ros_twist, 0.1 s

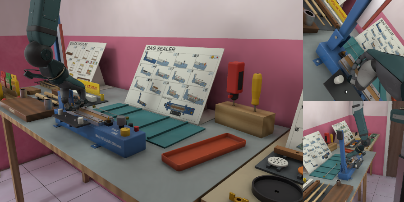R 376 -251 869, -1 -7 -100, 81 -58 3, 0, tips 18 36 106, 19 54 108, 7 44 70. Base. Camera -499 -458 1138, 96 -5 -26, -6 -100 -1

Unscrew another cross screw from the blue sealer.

twist: {linear: {x: 0.000, y: 0.000, z: 0.000}, angular: {x: 0.00, y: 0.00, z: 0.00}}
gripper: {position: 0.000}
thumb: {thumb_x: 0.000, thumb_y: 0.000, thumb_z: 0.000}
index: {index_x: 0.011, index_y: -0.006, index_z: 0.006}
middle: {middle_x: 0.000, middle_y: 0.000, middle_z: 0.000}
cmd_vel: {linear: {x: 0.000, y: 0.000}, angular: {z: 0.00}}
